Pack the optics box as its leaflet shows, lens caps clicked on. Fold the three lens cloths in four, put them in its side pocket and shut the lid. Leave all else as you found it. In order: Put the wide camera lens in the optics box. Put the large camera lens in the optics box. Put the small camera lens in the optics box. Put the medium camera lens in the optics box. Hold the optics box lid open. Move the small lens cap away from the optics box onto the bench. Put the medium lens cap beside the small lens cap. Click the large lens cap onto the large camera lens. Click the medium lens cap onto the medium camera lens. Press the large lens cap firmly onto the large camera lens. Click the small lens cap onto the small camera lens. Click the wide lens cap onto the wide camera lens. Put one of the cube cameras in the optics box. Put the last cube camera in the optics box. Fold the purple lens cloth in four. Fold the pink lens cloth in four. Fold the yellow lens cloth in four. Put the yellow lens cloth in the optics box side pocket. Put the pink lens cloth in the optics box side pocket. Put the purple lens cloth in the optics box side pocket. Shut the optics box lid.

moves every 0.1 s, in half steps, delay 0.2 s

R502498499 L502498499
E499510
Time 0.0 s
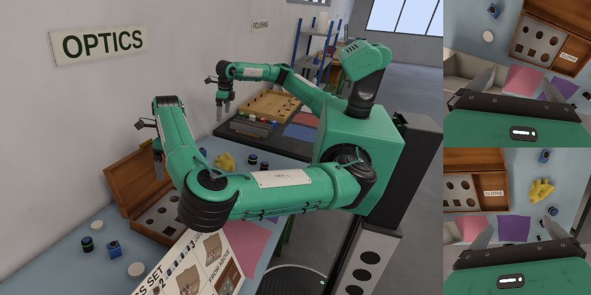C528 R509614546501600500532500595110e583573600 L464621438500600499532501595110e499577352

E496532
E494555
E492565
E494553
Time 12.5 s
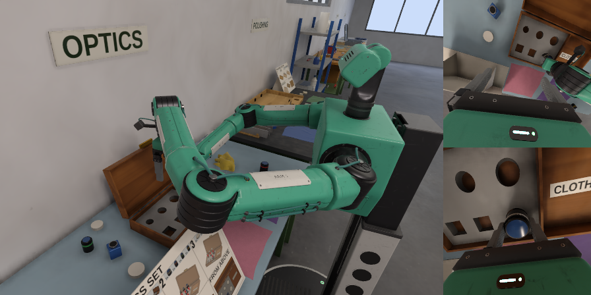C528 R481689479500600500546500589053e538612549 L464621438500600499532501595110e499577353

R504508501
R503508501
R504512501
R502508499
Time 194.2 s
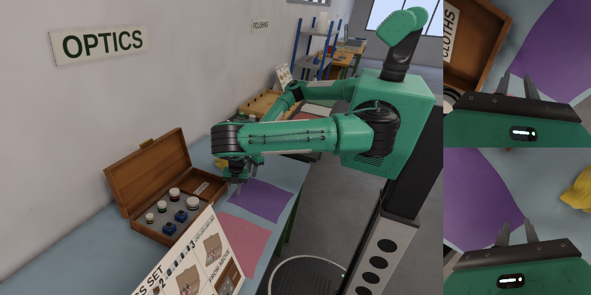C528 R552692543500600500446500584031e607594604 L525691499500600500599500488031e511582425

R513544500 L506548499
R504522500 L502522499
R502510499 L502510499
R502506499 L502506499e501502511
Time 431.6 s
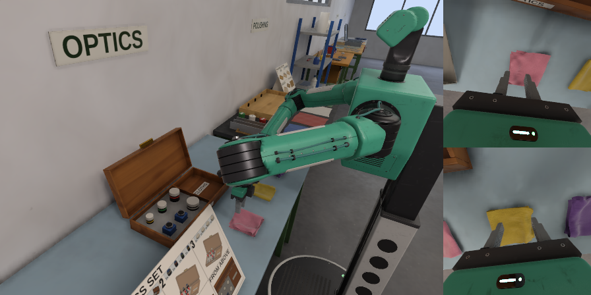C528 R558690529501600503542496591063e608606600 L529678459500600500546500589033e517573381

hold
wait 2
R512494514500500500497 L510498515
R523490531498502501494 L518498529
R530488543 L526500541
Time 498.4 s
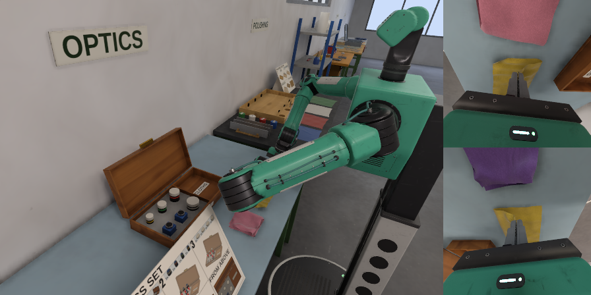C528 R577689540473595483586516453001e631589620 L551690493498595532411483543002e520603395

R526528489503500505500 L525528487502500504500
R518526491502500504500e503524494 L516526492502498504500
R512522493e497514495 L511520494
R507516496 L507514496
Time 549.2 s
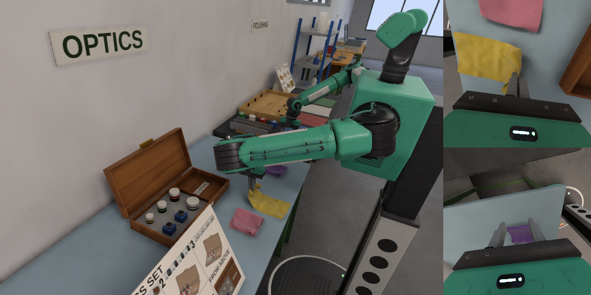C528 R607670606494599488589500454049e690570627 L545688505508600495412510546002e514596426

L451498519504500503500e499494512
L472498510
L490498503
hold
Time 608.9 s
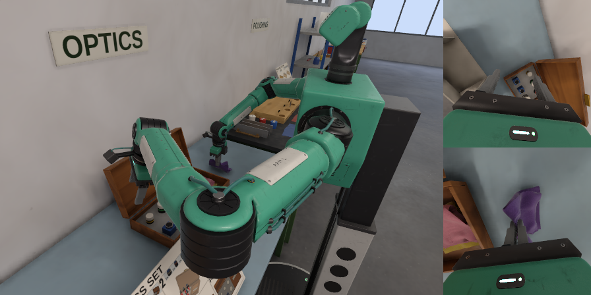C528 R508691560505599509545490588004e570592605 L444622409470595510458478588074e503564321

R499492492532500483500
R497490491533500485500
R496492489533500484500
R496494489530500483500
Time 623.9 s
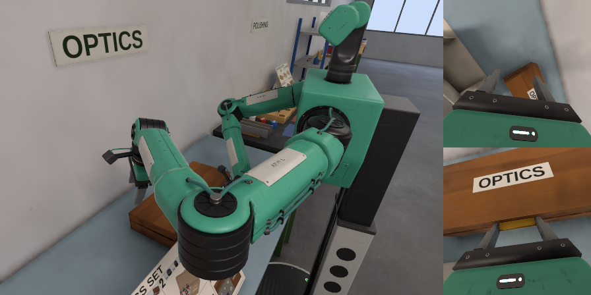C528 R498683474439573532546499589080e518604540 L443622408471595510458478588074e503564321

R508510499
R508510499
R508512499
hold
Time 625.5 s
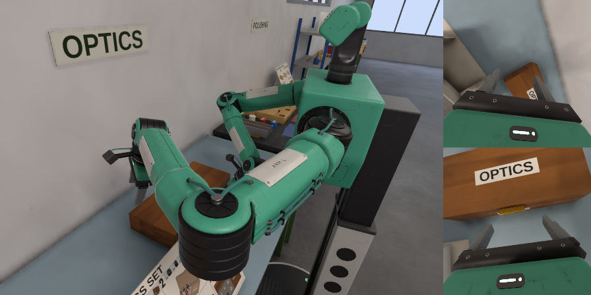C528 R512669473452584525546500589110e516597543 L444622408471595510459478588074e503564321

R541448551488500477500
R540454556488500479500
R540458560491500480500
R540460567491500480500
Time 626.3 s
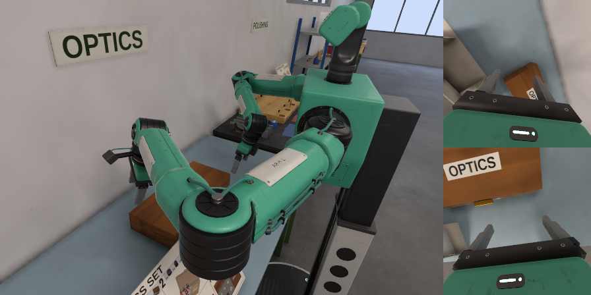C528 R529649497481598510546500589110e533581581 L444622408471595510459478588074e503564321

hold
R503500501
hold
hold
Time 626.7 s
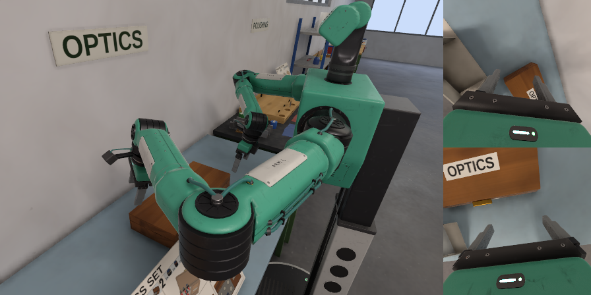C528 R529648497481598510546499589110e534580582 L443622408471595510458478588074e503564321

hold
hold
hold
hold
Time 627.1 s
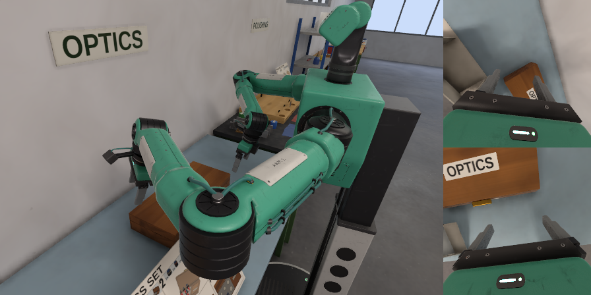C528 R530648497481598510546500589110e534580582 L444622408471595510459478588074e503564321

hold
hold
hold
hold
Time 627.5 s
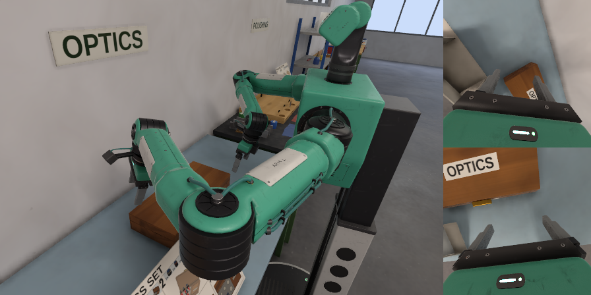C528 R530648497481598510546499589110e534580582 L444622408471595510458478588074e503564321

hold
hold
hold
hold
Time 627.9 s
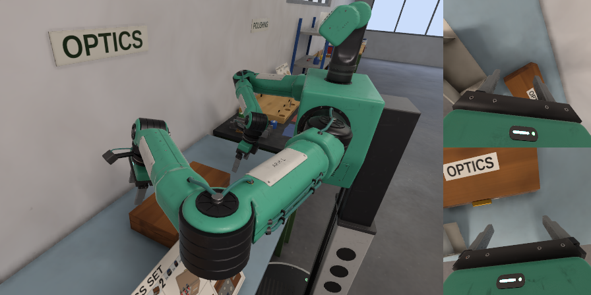C528 R530648497481598510546499589110e534580582 L444622408471595510458478588074e503564321

done
